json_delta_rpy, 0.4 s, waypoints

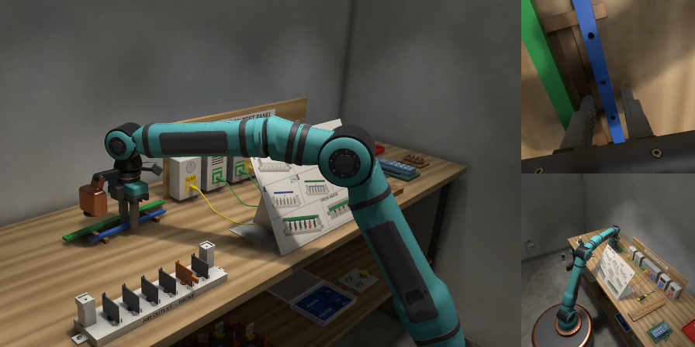R 786 461 28, 0 0 -100, -99 -16 0, 30. Base. Camera -306 1039 649, 67 -65 -36, -67 -74 6

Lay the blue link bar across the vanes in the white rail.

{"arm": {"position": {"x": 0.1, "y": -0.3, "z": -6.7}}, "base": {"forward": -0.1, "left": -0.1, "turn_left": 0.0}}
